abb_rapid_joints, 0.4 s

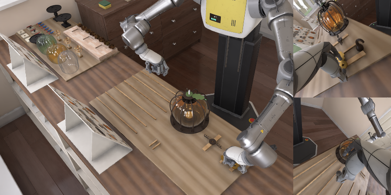R joints 42 45 -28 118 95 -90 -34, 524 -141 976, -3 -1 -100, -21 98 0, 39, tips 13 13 129, 16 89 130, 7 47 80, -11 44 71. L joints 62 48 -70 44 124 -79 -102, 683 386 806, 0 1 -100, 18 98 1, 19, tips 16 -26 123, 17 -76 124, 7 -47 80, -11 -43 71. Torso joints 738. Base. Camera 1386 620 1903, -51 -51 -69, -63 77 -10
T_ROB_R: MoveAbsJ [42.4,45.5,-28.2,118.5,95.2,-90.2,-34.0], vmax, fine, tool0;
T_ROB_R: g_MoveTo 39.1;
T_ROB_R: Set_thumb [12.9,12.6,128.6];
T_ROB_R: Set_index [15.9,88.7,129.6];
T_ROB_R: Set_middle [7.1,47.3,80.3];
T_ROB_R: Set_ring [-11.1,43.6,70.8];
T_ROB_L: MoveAbsJ [62.4,47.7,-69.6,43.7,124.3,-79.3,-102.4], vmax, fine, tool0;
T_ROB_L: g_MoveTo 19.4;
T_ROB_L: Set_thumb [15.5,-25.6,122.7];
T_ROB_L: Set_index [17.1,-75.9,123.9];
T_ROB_L: Set_middle [7.1,-46.6,80.4];
T_ROB_L: Set_ring [-10.8,-43.4,70.9];
Set_torso [737.8];
Set_base [0.0,0.0,0.0];

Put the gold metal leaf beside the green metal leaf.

T_ROB_R: g_MoveTo 39.3;
T_ROB_R: Set_thumb [12.5,12.6,128.6];
T_ROB_R: Set_middle [7.1,47.3,80.4];
T_ROB_R: Set_ring [-11.1,43.9,70.6];
T_ROB_L: MoveAbsJ [62.3,47.7,-69.6,43.8,124.2,-79.0,-102.4], vmax, fine, tool0;
T_ROB_L: g_MoveTo 17.8;
T_ROB_L: Set_thumb [15.5,-27.6,122.7];
T_ROB_L: Set_index [17.1,-73.5,123.7];
T_ROB_L: Set_middle [7.2,-46.6,80.5];
T_ROB_L: Set_ring [-10.8,-43.2,70.2];
Set_base [-0.2,-0.2,0.0];
